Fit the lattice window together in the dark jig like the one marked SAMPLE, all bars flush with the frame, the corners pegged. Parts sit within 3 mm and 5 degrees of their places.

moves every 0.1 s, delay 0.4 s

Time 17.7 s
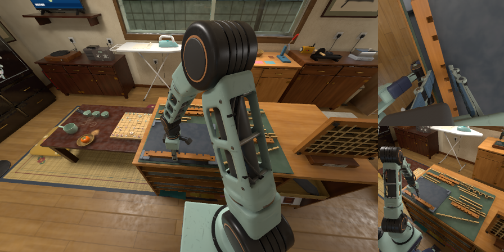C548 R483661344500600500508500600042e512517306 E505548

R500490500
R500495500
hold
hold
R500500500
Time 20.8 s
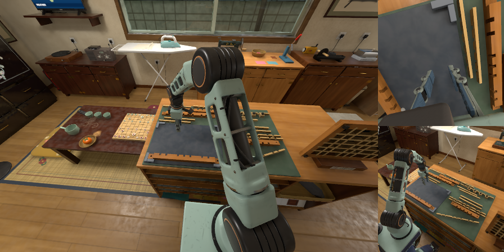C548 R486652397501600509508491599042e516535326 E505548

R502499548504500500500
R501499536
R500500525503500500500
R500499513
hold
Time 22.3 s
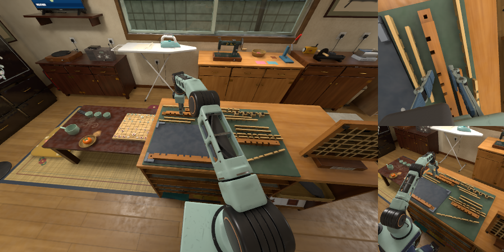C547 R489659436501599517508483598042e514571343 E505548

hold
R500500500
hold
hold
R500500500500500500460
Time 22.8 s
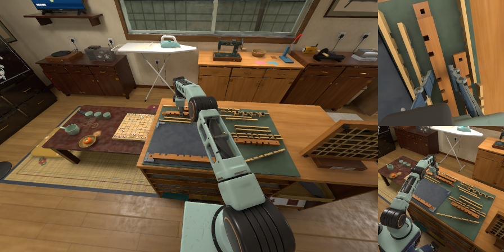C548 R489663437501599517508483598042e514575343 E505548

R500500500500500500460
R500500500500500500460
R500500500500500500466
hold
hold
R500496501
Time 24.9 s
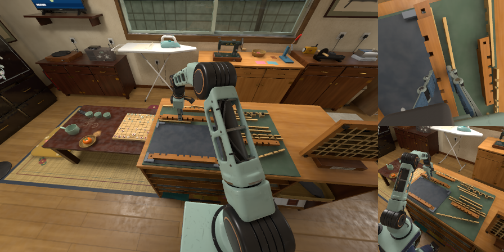C547 R488650405500600508507492599030e518539330 E505548

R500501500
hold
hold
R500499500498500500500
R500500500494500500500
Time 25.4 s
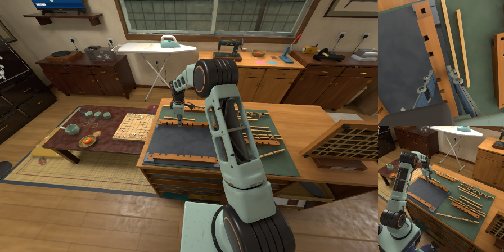C548 R488654403500600507507493599030e517538329 E505548

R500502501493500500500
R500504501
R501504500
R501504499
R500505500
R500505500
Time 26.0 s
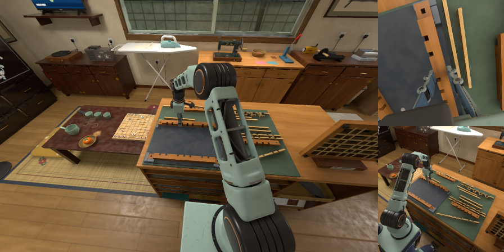C548 R488654403500600500507500600030e518543332 E505548

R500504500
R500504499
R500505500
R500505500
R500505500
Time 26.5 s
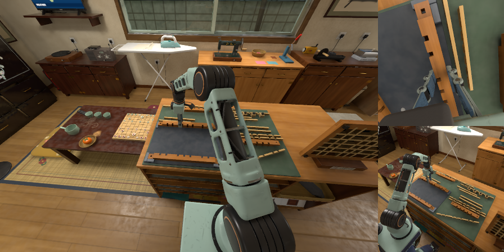C548 R488657403500600500507500600030e518544333 E505548

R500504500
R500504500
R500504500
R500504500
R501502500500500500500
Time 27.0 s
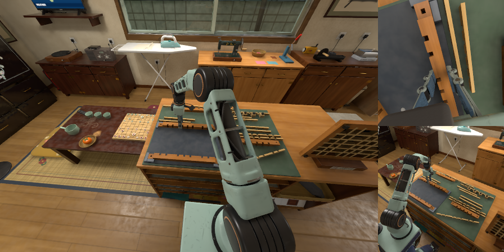C548 R488660403500600500507500600030e517545334 E505548

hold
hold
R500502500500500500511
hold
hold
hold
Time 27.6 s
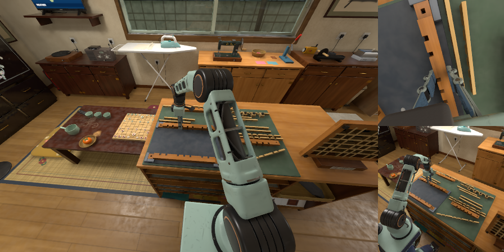C547 R488661403500600500507500600030e518546334 E505548

R500495500
R500487500
R500482500e498490494
R500481500
R505485508502500500500
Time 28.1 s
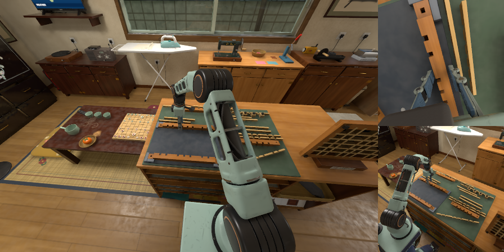C548 R488661403500600500507500600042e518546334 E505548

R515491524504500500500
R522495537506500499500
R526498545508500499500
R527499547509500499500
R529498548510500499500
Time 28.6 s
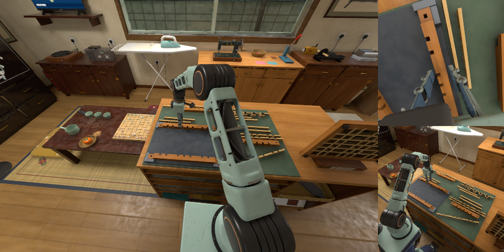C547 R490653408500600503507497600042e519543333 E505548

R526499546510500500500
R526499545509500500500
R522499538507500499500
R516499528506500499500
R508499516
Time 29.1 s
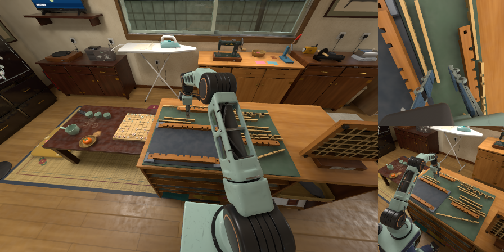C548 R504652430501599517507483598042e524554339 E505548

R503500507502500500500
hold
R500500500
hold
R500503501
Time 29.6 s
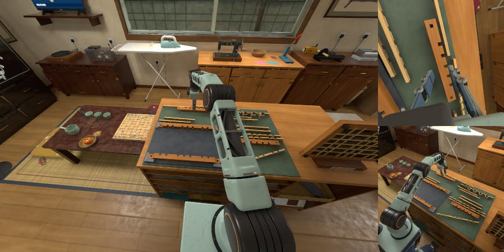C548 R513652445502596526507474596042e526564343 E505548

R500508502
R500515504
R501520505
R501521505
R500516505
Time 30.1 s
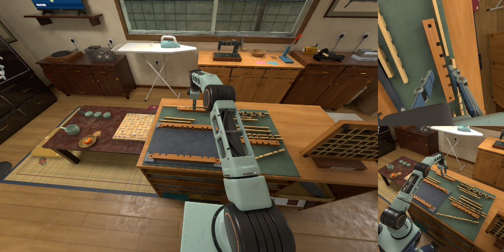C547 R513653446502596527507473596042e526565343 E505548

R500511504
R500507502
R500503501
hold
hold
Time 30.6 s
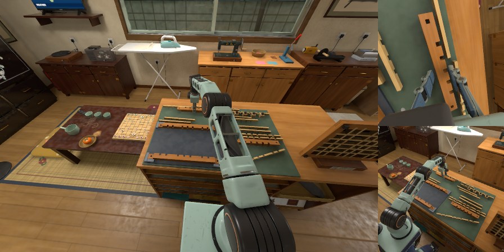C548 R513662448502596527507473596042e526575345 E505548

R500500500501500500460
R500500500501500500460
R500500500500500500460
R500500500500500500465
R500501500
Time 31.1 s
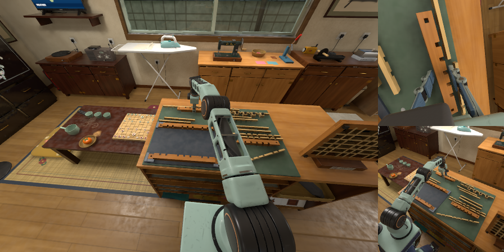C548 R513663449502596527507473596042e526575345 E505548

hold
R500500500
R500491500
R500480500
R500474500
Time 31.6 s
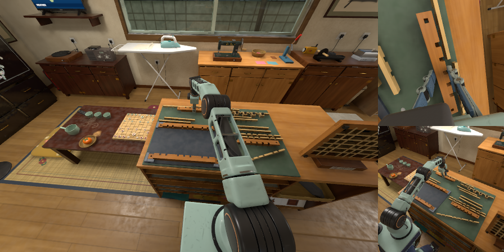C547 R513663449502596528507472596032e526574345 E505548

R499475499499501500500
R492478491499506500500
R483482482499511500500
R472487468499519499500
R464496459498525500500
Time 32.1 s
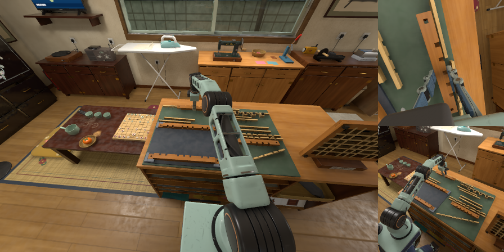C548 R513654449502596528507472596031e526569344 E505548

R460500454498528500500
R460500453498528501500
R458499453498529501500
R459499454497529501500
R459500454497529501500
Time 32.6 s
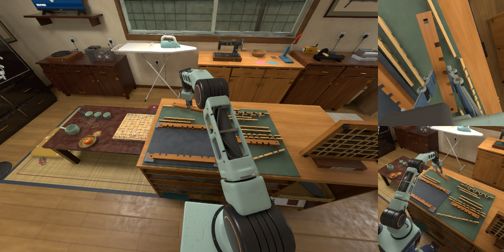C548 R500648434510597524538474589031e513551335 E505548

R459500453498528502500
R458500452499528502500
R458499453499529502500
R458500453499529502500
R461500456499528502500
